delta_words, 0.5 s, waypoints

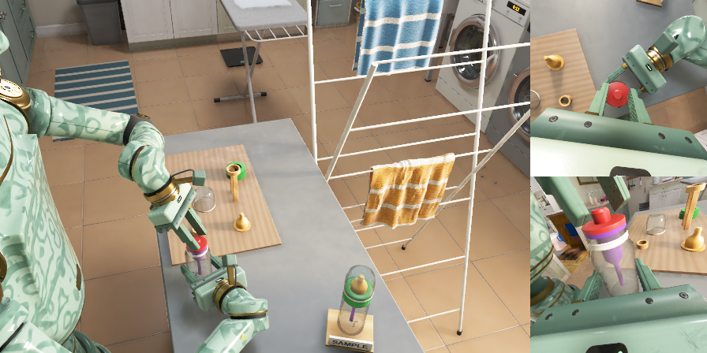R -143 852 691, -58 22 79, 81 0 59, 56. L -137 757 687, 45 89 -11, -24 0 -97, 34. Base. Camera 899, 1 65 76, 100 -1 0

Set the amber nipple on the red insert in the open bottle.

R right 1 down 2 tipaway 0 close 9 L right 20 up 9 away 38 tipaway 1 ccw 9 tipright 3 open 20 B500500500
